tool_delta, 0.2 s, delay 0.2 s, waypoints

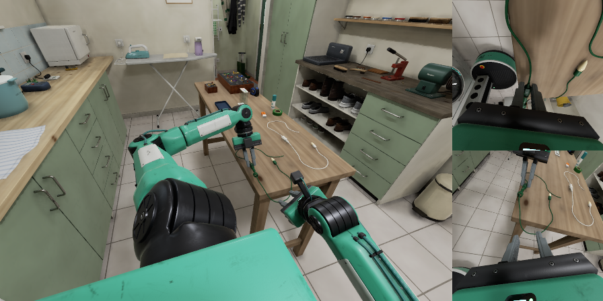R 196 491 396, -13 65 75, 78 -41 48, 36. L 104 526 611, 22 89 -41, 97 -17 15, 15. Camera 566, 0 60 80, 100 0 0

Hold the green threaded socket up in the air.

R487510475513503520500 L592505455514499500485
